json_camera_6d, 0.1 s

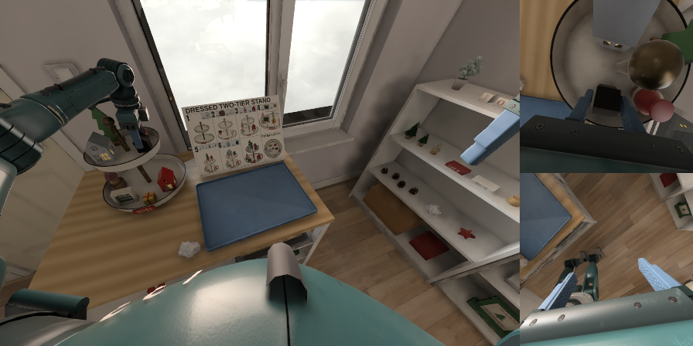R 362 -21 239, 0 70 72, 99 8 -7, 110. L -414 -113 599, -16 72 67, -33 -68 66, 47. Base. Head 6 46. Camera 580, 0 -70 -72
{"right": {"position": [0.362, -0.021, 0.239], "rotation": [0.105, -0.713, 0.693, 0.994, 0.076, -0.073], "gripper": 0.110}, "left": {"position": [-0.414, -0.113, 0.599], "rotation": [-0.930, 0.112, -0.350, -0.329, -0.680, 0.656], "gripper": 0.047}, "base": [0.000, 0.000, 0.000], "head": [0.105, 0.800]}

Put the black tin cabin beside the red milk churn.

{"right": {"position": [0.362, -0.021, 0.239], "rotation": [0.105, -0.713, 0.693, 0.994, 0.076, -0.073], "gripper": 0.110}, "left": {"position": [-0.414, -0.113, 0.599], "rotation": [-0.930, 0.112, -0.349, -0.328, -0.680, 0.656], "gripper": 0.051}, "base": [0.000, 0.000, 0.000], "head": [0.105, 0.797]}
